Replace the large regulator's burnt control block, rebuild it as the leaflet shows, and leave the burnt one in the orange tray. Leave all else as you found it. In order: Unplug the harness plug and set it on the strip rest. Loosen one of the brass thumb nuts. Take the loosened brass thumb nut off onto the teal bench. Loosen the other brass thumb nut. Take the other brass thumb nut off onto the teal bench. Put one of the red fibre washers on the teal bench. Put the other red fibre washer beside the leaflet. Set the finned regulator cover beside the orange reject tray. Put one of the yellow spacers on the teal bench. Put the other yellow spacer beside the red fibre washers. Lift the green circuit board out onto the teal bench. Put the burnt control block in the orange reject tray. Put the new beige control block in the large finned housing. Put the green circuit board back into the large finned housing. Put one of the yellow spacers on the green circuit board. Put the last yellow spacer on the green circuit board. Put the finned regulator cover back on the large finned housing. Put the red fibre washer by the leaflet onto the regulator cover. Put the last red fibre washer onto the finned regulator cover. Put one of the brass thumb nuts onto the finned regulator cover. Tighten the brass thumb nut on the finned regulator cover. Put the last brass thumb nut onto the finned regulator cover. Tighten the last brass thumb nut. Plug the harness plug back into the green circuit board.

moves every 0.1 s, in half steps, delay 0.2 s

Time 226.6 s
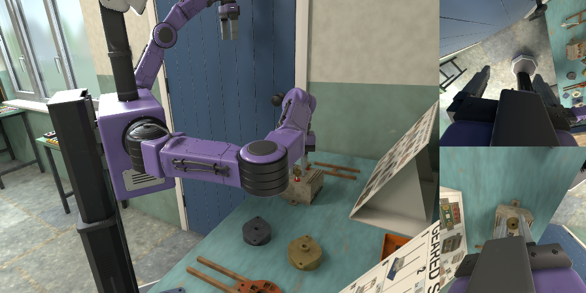C522 R550612453499600500402500518025e516567377 L508516578500600500534500406094e444506547

hold
hold
hold
R500502500
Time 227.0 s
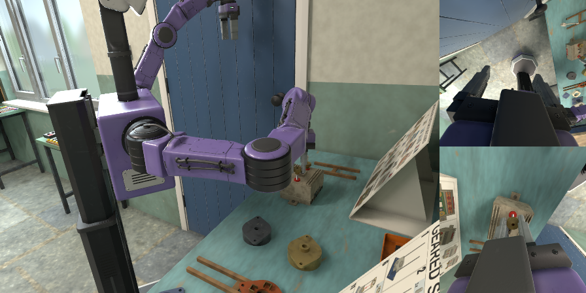C522 R551613457500600501401500513025e518567380 L508516577500600500534500406094e444506547

R500506500500498500500
R500510500
R500512500e500512502
R500512500
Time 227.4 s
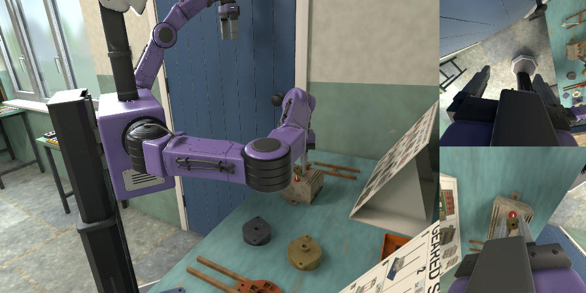C522 R551613457500600501401500513025e518568380 L508516578500600500534500406094e444506547

R500512500
R500512500
R500510500
hold
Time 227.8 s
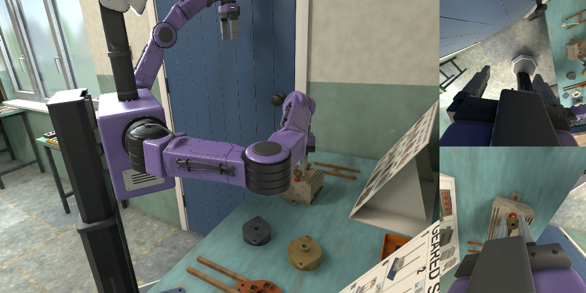C522 R552616457500600501401500512025e518569380 L508516578500600500534500406094e444506547

R500500500
hold
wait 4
R500500500500508500500
R500500500498550500500
